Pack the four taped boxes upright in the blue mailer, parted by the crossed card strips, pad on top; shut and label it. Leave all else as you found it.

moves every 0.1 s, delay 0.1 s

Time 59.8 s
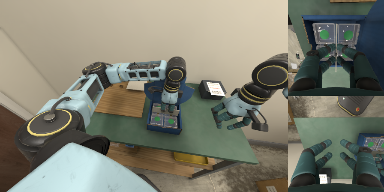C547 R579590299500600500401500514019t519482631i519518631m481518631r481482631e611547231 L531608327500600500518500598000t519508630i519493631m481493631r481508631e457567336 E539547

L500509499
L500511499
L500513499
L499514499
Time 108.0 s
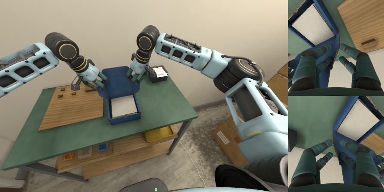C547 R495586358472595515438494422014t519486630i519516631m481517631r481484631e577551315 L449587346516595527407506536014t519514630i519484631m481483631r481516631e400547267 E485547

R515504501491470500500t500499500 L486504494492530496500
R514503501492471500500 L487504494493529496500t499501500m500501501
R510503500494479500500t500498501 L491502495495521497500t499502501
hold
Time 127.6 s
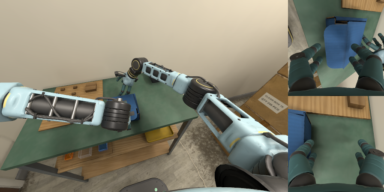C547 R468616375443581510479474594103t519440632i519559631m481560631r481440631e554569315 L480606316488584553481445581069t519543631i519457631m481457631r481543631e415537276 E485547

L498496508500500500500
L498490507496500500500
L498484507492500499500
L498482507489500498500
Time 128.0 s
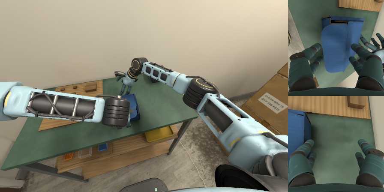C547 R468616374443581510479474594103t519440632i519559631m481560631r481440631e554569315 L479604319488585552481447583069t519543631i519457631m481457631r481543631e414537276 E485547

L498481508487500497500
L499482507487500496500t500508500i500492500m500492500r500508500
L499484507487500496500
L499487506488500497500
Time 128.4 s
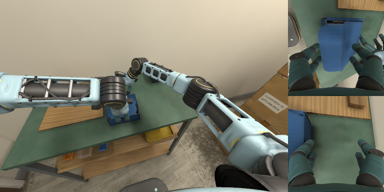C547 R468616375443581510479474594103t519440632i519559631m481560631r481440631e554569315 L479599321491591540480459589077t519547631i519454632m481454631r481546631e413536275 E485547

L499493504489500497500
L499499501490500498500e503501502
L500502500490500498500
L500503499491500498500t500506500i500494500m500494500r500506500
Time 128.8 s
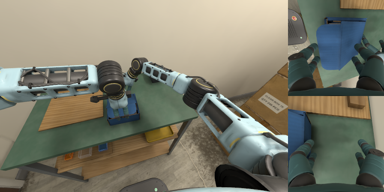C547 R468616374443581510479474594103t519440632i519559631m481560631r481440631e554569315 L479597322494596528478471593085t519551631i519449631m481450631r481550631e413537275 E485547

L500503499491500498500
L500502500490500498500t500504500
L500501501489500497500
L500501502488500497500
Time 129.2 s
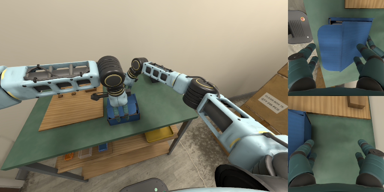C547 R468616374443581510479474594103t519440632i519559631m481560631r481440631e554569315 L479598322496599517478483596096t519556631i519444632m481444631r481555631e414538276 E485547

L499500503487500497500
L499499503489500497500
L500499501493500498500
hold
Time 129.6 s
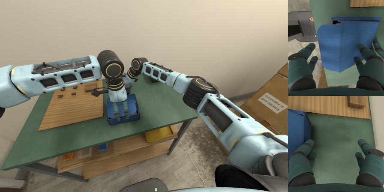C547 R468616374443581510479474594103t519440632i519559631m481560631r481440631e554569315 L479598323500600503477497597096t519556631i519444632m481444631r481556631e416540277 E485547

L500500499499500500500
hold
hold
L499503500
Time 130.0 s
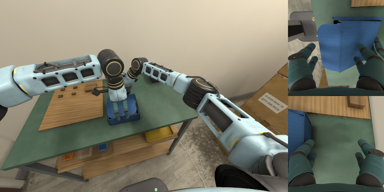C547 R468616374443581510479474594103t519440632i519559631m481560631r481440631e554569315 L479599323500600501478499597096t519556631i519444632m481444631r481556631e417541278 E485547

L499506502
L499508503499500500500
L499509504
L499508505502500500500
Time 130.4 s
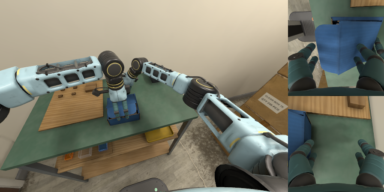C547 R468616374443581510479474594103t519440632i519559631m481560631r481440631e554569315 L478600324500600500477500597096t519556631i519444632m481444631r481556631e417542278 E485547

L498506507505500501500
L498505508507500501500
L498505509508500502500i500501500
L498506509507500502500i500502500
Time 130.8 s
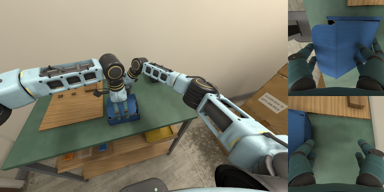C547 R468616375443581510479474594103t519440632i519559631m481560631r481441631e554569315 L478603327499600505478495597097t519556631i519442631m481443631r481556631e417543278 E485547

Rr500499500 L498507508507500502500t500498500i500502500m500502500r500499500
L498507508t500493501i500509502m500510502r500492501
Rt500499499 L498507508t500487502i500519503m500520503r500482502e502501501
L497507509502500500500t500501500i500503500m500503500r500500499
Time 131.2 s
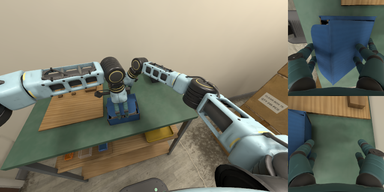C547 R468616375443581510479474594103t519441632i519559631m481560631r481441631e554569315 L477605330497599512478488597091t519552631i519444631m481445631r481552632e417543279 E485547

Rr500498500 L497508508i500500499
L498508507t500505499r500505499
Rt500498499 Lt500503499i500500499m500499499r500503499
Lr500502500
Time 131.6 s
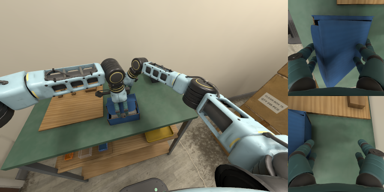C547 R468616375443581510479474594103t519441631i519559631m481560631r481439631e554569315 L476607333497599513478486597095t519555631i519444631m481445630r481555631e418544279 E485547

Rt500498500r500501500 Lt499500500i500502500m500501500
Lt500499501m500502501r500499501
Li500503501
L500501500499500500500m500503501
Rt500498499 L499504503496500499500t500499500i500504501
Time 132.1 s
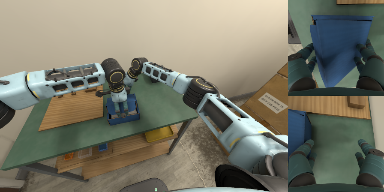C547 R468616375443581510479474594103t519440631i519559631m481560631r481440631e554569315 L476607333497599513478487597095t519555631i519444630m481444631r481555631e418544279 E485547

L499507505t500498500m500503501r500498500
Rt500497499 L499510504t500497500i500507501m500506501r500495501
L499511502t500494501i500512502m500511502r500489502
L500511500498500500500i500511502
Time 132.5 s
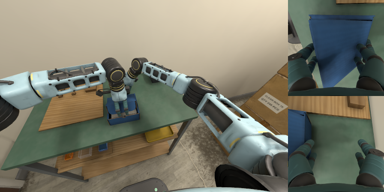C547 R468616375443581510479474594103t519441631i519559631m481560631r481440631e554569315 L476609335498599511478489597093t519555631i519446631m481446631r481555631e419545280 E485547

Rr500499499 L500511499495500499500i500508501m500507501r500491502
L500509499492500498500t500499501i500502500m500502500r500496501
L500507498492500498500t500501500m500500499r500499500
Rt500496499 Lt500502500i500499500m500499500r500500501
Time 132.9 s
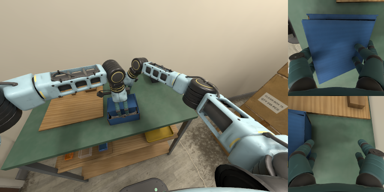C547 R468616375443581511480473594103t519441631i519559631m481560631r481441631e554569315 L476611335499600508478492597085t519552632i519450632m481450632r481551632e420547281 E485547

Lr500500501
Rr500497500 Lt500501500m500499500
Li500501500r500501500
Rr500497499 Lt500502500i500501500
